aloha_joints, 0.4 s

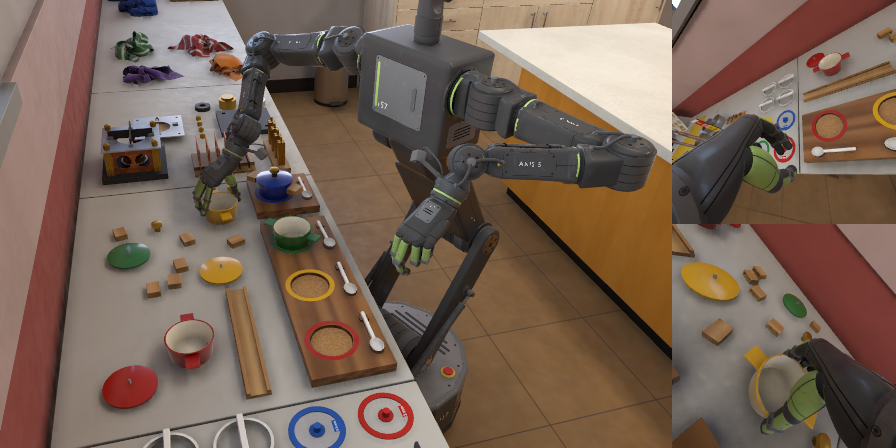R joints 49 73 -83 116 26 -48 71, 420 -322 44, 0 -1 -100, 100 -2 0, 95, tips 14 -11 123, 22 102 125, 4 96 126, -12 93 122, -27 93 108. L joints 89 91 -92 135 61 -63 51, 384 336 230, 0 0 -100, -100 0 0, 23, tips 15 -28 124, 24 -66 126, 6 -65 125, -10 -40 66, -21 -39 59. Torso joints 456. Base. Camera 1114 915 936, -56 -61 -56, -76 65 4
[1.561, 1.592, -1.598, 2.350, 1.061, -1.099, 0.887, 0.24, 0.015, -0.028, 0.124, 0.024, -0.066, 0.126, 0.006, -0.065, 0.125, -0.010, -0.040, 0.066, -0.021, -0.039, 0.059, 0.855, 1.282, -1.455, 2.030, 0.446, -0.830, 1.233, 0.99, 0.014, -0.011, 0.123, 0.022, 0.102, 0.125, 0.004, 0.096, 0.126, -0.012, 0.093, 0.122, -0.027, 0.093, 0.108, 0.456, 0.000, 0.000, 0.000]

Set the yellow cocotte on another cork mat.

[1.562, 1.592, -1.598, 2.350, 1.061, -1.099, 0.887, 0.24, 0.015, -0.027, 0.124, 0.024, -0.066, 0.126, 0.006, -0.065, 0.125, -0.010, -0.040, 0.066, -0.021, -0.040, 0.059, 0.873, 1.290, -1.446, 2.045, 0.484, -0.852, 1.216, 0.82, 0.017, 0.035, 0.124, 0.020, 0.078, 0.128, 0.005, 0.087, 0.126, -0.012, 0.090, 0.122, -0.028, 0.096, 0.106, 0.456, 0.000, 0.000, 0.000]
